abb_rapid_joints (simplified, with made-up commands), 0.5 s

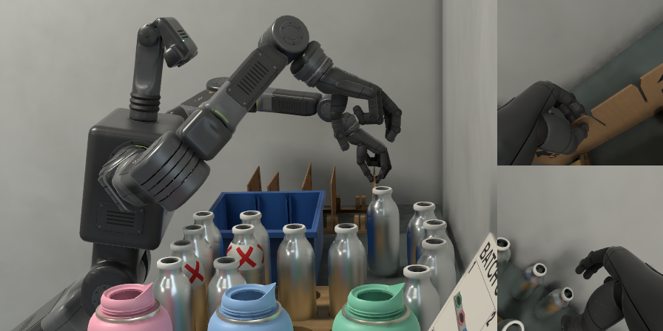R joints 133 68 -80 105 -96 88 -144, 500 -340 1124, 18 0 -98, 98 0 18, 63, tips 15 8 124, 24 86 126, 6 86 125, -10 40 66, -21 39 59. L joints 127 66 -122 87 93 -47 15, 593 418 873, -1 -1 -100, -99 11 1, 0, tips 17 -46 121, 22 -59 124, 4 -60 121, -9 -33 67, -26 -32 62. Torso joints 172. Base. Camera 350 -1741 1384, -4 98 -21, 100 3 -5
T_ROB_R: MoveAbsJ [132.5,68.1,-79.7,104.9,-96.3,87.8,-143.6], v10, fine, tool0;
T_ROB_R: g_MoveTo 63.3;
T_ROB_R: Set_thumb [15.2,7.7,124.3];
T_ROB_R: Set_index [23.6,85.8,125.6];
T_ROB_R: Set_middle [6.0,86.1,125.4];
T_ROB_R: Set_ring [-9.6,40.1,65.8];
T_ROB_R: Set_little [-21.2,38.8,59.2];
T_ROB_L: MoveAbsJ [127.4,66.2,-122.4,87.1,92.7,-47.5,14.5], v10, fine, tool0;
T_ROB_L: g_MoveTo 0.0;
T_ROB_L: Set_thumb [16.9,-45.8,120.5];
T_ROB_L: Set_index [22.1,-59.1,123.9];
T_ROB_L: Set_middle [4.5,-59.7,121.4];
T_ROB_L: Set_ring [-9.2,-32.8,67.0];
T_ROB_L: Set_little [-26.2,-31.6,61.7];
Set_torso [172.4];
Set_base [0.0,0.0,0.0];

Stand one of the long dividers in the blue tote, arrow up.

T_ROB_R: MoveAbsJ [133.2,67.8,-79.4,104.6,-96.0,88.4,-143.7], v10, fine, tool0;
T_ROB_R: g_MoveTo 62.9;
T_ROB_R: Set_thumb [15.3,7.4,124.3];
T_ROB_R: Set_index [23.6,85.5,125.6];
T_ROB_R: Set_middle [5.9,86.5,125.3];
T_ROB_R: Set_ring [-9.9,40.0,65.6];
T_ROB_R: Set_little [-20.7,38.8,59.9];
T_ROB_L: MoveAbsJ [136.0,64.7,-120.7,84.5,97.5,-57.1,11.6], v150, fine, tool0;
T_ROB_L: g_MoveTo 0.4;
T_ROB_L: Set_thumb [18.5,-57.2,115.2];
T_ROB_L: Set_index [21.4,-53.6,122.0];
T_ROB_L: Set_middle [3.8,-56.1,119.3];
T_ROB_L: Set_ring [-9.5,-33.0,67.5];
T_ROB_L: Set_little [-28.1,-31.7,61.9];
Set_torso [168.9];
Set_base [0.0,0.1,0.0];
